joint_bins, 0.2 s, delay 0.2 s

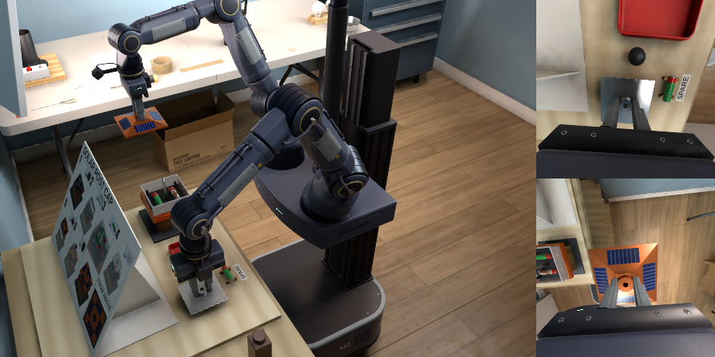R joints -8 19 4 77 -21 88 13, 477 -229 222, 0 0 -100, 0 -100 0, 26. L joints -11 35 -28 83 -5 61 80, 520 308 47, 0 0 -100, -100 0 0, 22. Torso joints 420. Base. Camera 731 1054 978, -36 -69 -62, -88 47 -1

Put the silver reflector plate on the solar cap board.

128 128 128 128 128 128 128 46 129 129 128 129 128 126 128 82 128 128 128 128
